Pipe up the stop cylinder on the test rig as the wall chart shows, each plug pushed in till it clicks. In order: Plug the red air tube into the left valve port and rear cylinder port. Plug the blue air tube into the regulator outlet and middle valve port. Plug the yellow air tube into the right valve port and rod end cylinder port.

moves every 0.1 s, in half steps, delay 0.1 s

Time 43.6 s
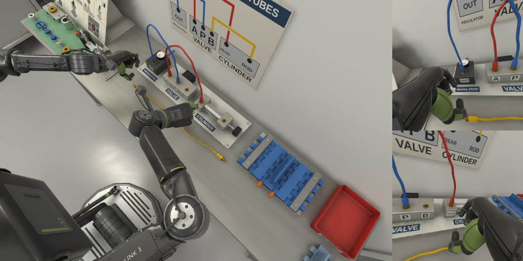C568 R489681338507592538594482528022t516521606i516573608m507544574r490541566l478539560e496628245 L437681386535594500464513408016t517475607i517431608m506456574r490460566l478461559e334636357

R552506437472474495500 L499506482507516526500
R552504437474474494500 L501504481507516526500
R552506437474474494500 L501506481507516526500
R552504437472472495500 L501506481507516526500
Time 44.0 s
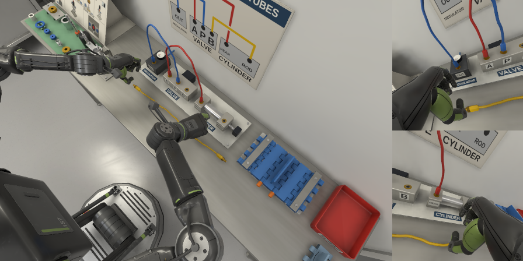C568 R500683324505598520586485550022t516521606i516573608m507544574r490541566l478539560e502625230 L436683383516599502451509413016t517475607i517431608m506456574r490460566l478461559e339634358

R550506438472474495500 L501506481506516524500e523482501
R548508439474476494500 L499506482508514523500
R544512443478478494500 L497510483507512521500
R541516447482480496500 L499514482505512518500
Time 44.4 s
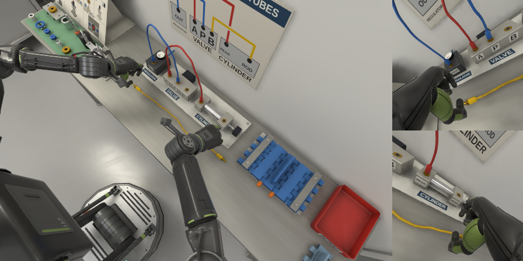C568 R511686311508600502574493567022t516521606i516573608m507544574r490541566l478539560e505624219 L436685379499600506441504420016t517475607i517431608m506456574r490460566l478461559e344631358

R539520451485484497500 L499516487503510514500
R535522455486488496500 L499516487504508511500
R524518466489490497500 L499512489503506510500
R515510478493494499500 L498508492502504508500
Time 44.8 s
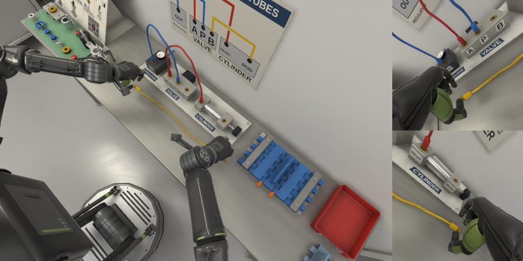C568 R519690302510599493567499575022t516521606i516573608m507544574r490541566l478539560e507626211 L436689377490599509435500424016t517475607i517431608m506456574r490460566l478461559e347631358

R508502489
hold
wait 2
R499498498
R497498499
